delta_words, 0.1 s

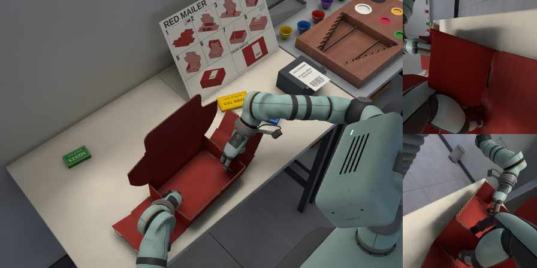R 73 1073 696, -7 100 6, -71 0 -70, 10, tips 12 32 104, 17 68 108, 1 43 106. L -122 1100 581, -45 78 43, -72 -3 -70, 0, tips 14 -29 105, 18 -39 104, 2 -39 103. Base. Camera 1116, -1 80 60, 100 1 0

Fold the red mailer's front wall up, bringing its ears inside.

R left 2 down 1 tipaway 0 close 10t504518492i500500500m503488493 L left 3 down 12 away 1 tipaway 4 tipleft 4t502474488i498514492m501505497 B500500500
